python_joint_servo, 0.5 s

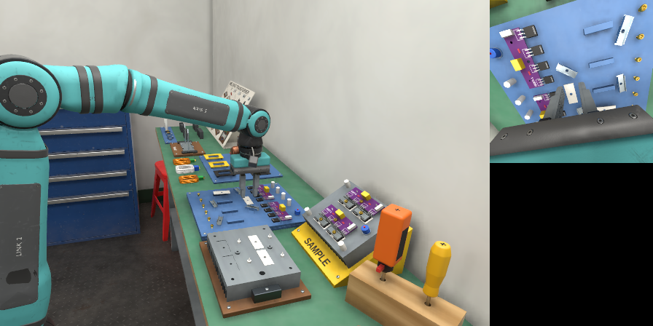R joints 24 4 103 0 73 -70, 638 -252 45, -1 0 -100, -73 68 0, 28. Base. Camera -185 -689 497, 82 45 -36, 49 -87 3
arm.servo_j([0.411, 0.078, 1.799, -0.003, 1.267, -1.229])
arm.gripper.move(0.028)
base.move(0.000, 0.000, 0.000)

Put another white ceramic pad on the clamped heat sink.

arm.servo_j([0.375, 0.109, 1.785, 0.005, 1.245, -1.196])
